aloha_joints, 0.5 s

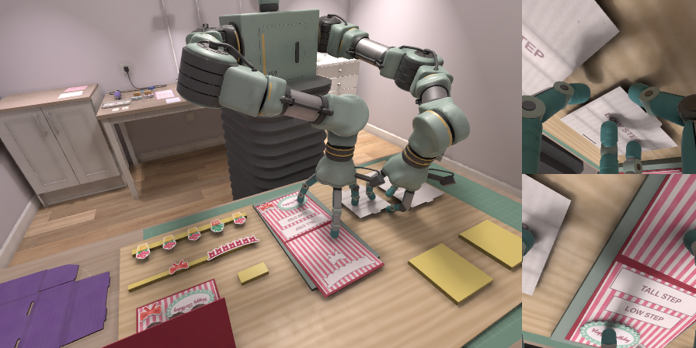R joints 91 24 -112 99 -119 86 -35, 481 -108 34, 0 -6 -100, -6 -100 6, 142, tips 0 -81 146, 70 40 147, -70 40 146. L joints 78 7 -92 58 -123 115 -3, 518 43 30, -33 2 -94, 91 -27 -33, 41, tips 0 29 146, 25 -14 147, -24 -14 147. Torso joints 378. Base. Camera 850 -472 459, -76 37 -53, 47 88 -6
[1.360, 0.130, -1.600, 1.013, -2.143, 2.015, -0.059, 0.29, 0.000, 0.029, 0.146, 0.025, -0.014, 0.147, -0.024, -0.014, 0.147, 1.581, 0.411, -1.947, 1.735, -2.078, 1.501, -0.607, 1.00, 0.000, -0.081, 0.146, 0.070, 0.040, 0.147, -0.070, 0.040, 0.146, 0.378, 0.000, 0.000, 0.000]

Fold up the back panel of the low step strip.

[1.377, 0.149, -1.595, 1.071, -2.138, 2.034, -0.029, 0.28, 0.000, 0.027, 0.147, 0.024, -0.014, 0.147, -0.024, -0.014, 0.147, 1.582, 0.408, -1.949, 1.734, -2.079, 1.504, -0.606, 1.00, 0.000, -0.080, 0.146, 0.070, 0.040, 0.146, -0.070, 0.040, 0.146, 0.378, 0.000, 0.000, 0.000]
